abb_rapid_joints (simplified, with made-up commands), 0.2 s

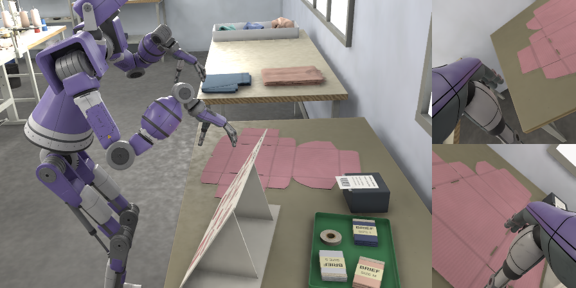R joints 42 17 -16 120 11 -97 23, 497 -156 919, 0 0 -100, 100 0 0, 96, tips 15 -12 123, 21 106 124, 4 106 125, -13 107 122. L joints 33 55 5 144 51 -101 40, 387 268 1025, 0 0 -100, -100 0 0, 96, tips 15 12 123, 21 -106 124, 4 -106 125, -13 -107 122. Torso joints 455. Base. Camera 525 -1568 1579, -2 90 -43, 100 0 -5
T_ROB_R: MoveAbsJ [42.2,17.3,-16.4,119.6,10.7,-97.0,22.6], v10, fine, tool0;
T_ROB_R: g_MoveTo 96.0;
T_ROB_R: Set_thumb [14.9,-12.0,123.1];
T_ROB_R: Set_index [21.1,105.6,124.2];
T_ROB_R: Set_middle [3.9,106.3,125.3];
T_ROB_R: Set_ring [-12.6,106.7,121.6];
T_ROB_L: MoveAbsJ [33.3,54.7,4.8,143.8,51.1,-100.8,39.9], v10, fine, tool0;
T_ROB_L: g_MoveTo 96.0;
T_ROB_L: Set_thumb [15.0,12.0,123.1];
T_ROB_L: Set_index [21.1,-105.7,124.2];
T_ROB_L: Set_middle [4.0,-106.2,125.3];
T_ROB_L: Set_ring [-12.6,-106.9,121.5];
Set_torso [455.3];
Set_base [0.0,0.0,0.0];

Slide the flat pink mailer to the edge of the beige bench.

T_ROB_R: MoveAbsJ [42.2,17.4,-16.3,119.5,10.8,-96.9,22.6], v100, fine, tool0;
T_ROB_L: MoveAbsJ [33.5,54.6,4.6,143.8,51.0,-100.9,40.0], v100, fine, tool0;
Set_base [-0.7,26.5,-1.1];
